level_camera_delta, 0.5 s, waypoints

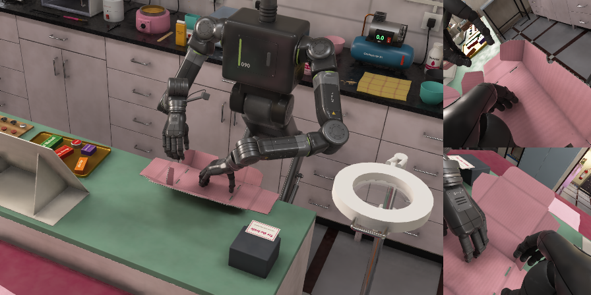R -76 1098 1658, 20 98 -5, -23 0 -97, 52, tips 15 13 125, 21 80 125, 4 81 125, -12 80 121, -28 82 109. L 53 1188 1593, 2 100 6, 89 1 -46, 79, tips 15 -1 125, 21 -97 125, 4 -94 124, -13 -97 121, -28 -97 106. Camera 2005, 3 54 84, 100 -5 0

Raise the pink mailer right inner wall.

R475500525481463500501t500501499i500500500m499500500r500500500l500500500 L502508500501500500504t501503500i500501500m500498501r500500500l500500500
